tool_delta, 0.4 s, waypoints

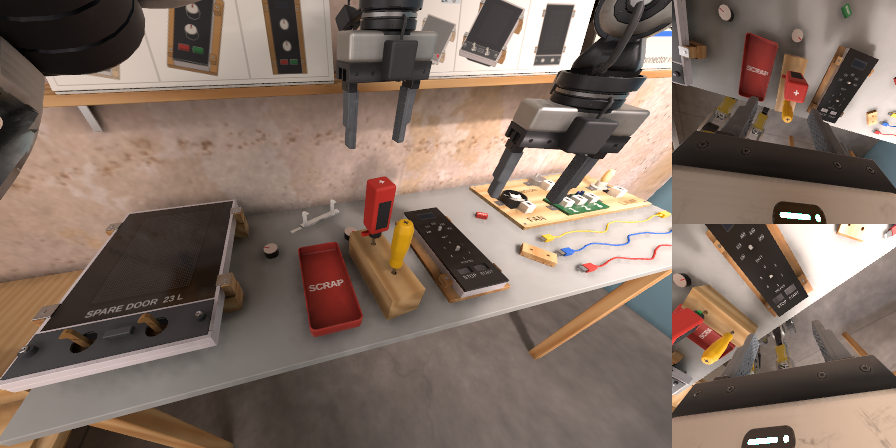R 290 183 294, -1 100 0, 99 1 -17, 75. L 60 117 346, 0 100 0, 95 0 32, 70. Base. Head 0 40. Camera 427, 0 64 76, 100 0 0

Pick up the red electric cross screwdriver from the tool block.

R500499500500500500500 L512526544499501495500 B500500501
